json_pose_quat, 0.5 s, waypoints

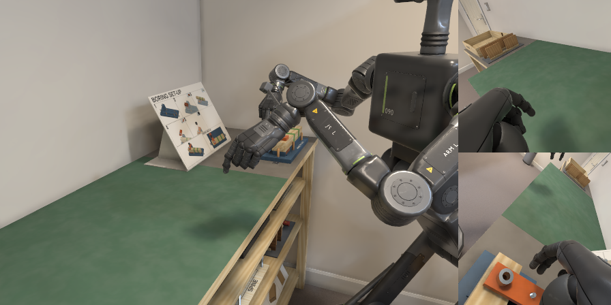R 251 -487 122, -1 1 -100, 65 76 0, 56, tips 15 11 125, 23 82 126, 7 82 126, -10 40 66, -22 39 59. L 545 26 175, 23 -33 -91, -90 -43 -7, 44, tips 14 -6 125, 15 -87 125, 6 -44 74, -10 -40 66, -21 -39 59. Base. Camera 787 837 498, -24 -91 -32, -97 26 0
{"right": {"position": [0.251, -0.487, 0.122], "rotation": [0.007, -0.348, -0.937, -0.004], "gripper": 0.056, "thumb": [0.015, 0.011, 0.125], "index": [0.023, 0.082, 0.126], "middle": [0.007, 0.082, 0.126], "ring": [-0.010, 0.040, 0.066], "little": [-0.022, 0.039, 0.059]}, "left": {"position": [0.545, 0.026, 0.175], "rotation": [0.080, 0.825, -0.526, 0.192], "gripper": 0.044, "thumb": [0.014, -0.006, 0.125], "index": [0.015, -0.087, 0.125], "middle": [0.006, -0.044, 0.074], "ring": [-0.010, -0.040, 0.066], "little": [-0.021, -0.039, 0.059]}, "base": [0.000, 0.000, 0.000]}

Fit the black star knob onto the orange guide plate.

{"right": {"position": [0.277, -0.602, 0.210], "rotation": [0.008, -0.603, -0.798, -0.003], "middle": [0.006, 0.082, 0.126], "ring": [-0.010, 0.040, 0.065], "little": [-0.021, 0.039, 0.059]}, "left": {"position": [0.545, 0.026, 0.174], "thumb": [0.015, -0.006, 0.125], "index": [0.015, -0.088, 0.125]}}
